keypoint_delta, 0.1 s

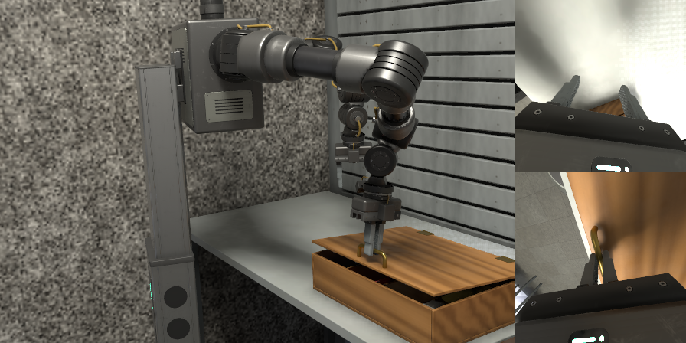R 239 474 1310, -13 99 -7, 86 15 49, 10. L 272 427 1777, 1 99 10, 99 0 -14, 72. Base. Camera 639, -1 21 98, 100 6 0

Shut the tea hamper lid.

R497509498504501502497500498 L500500500 B500500500
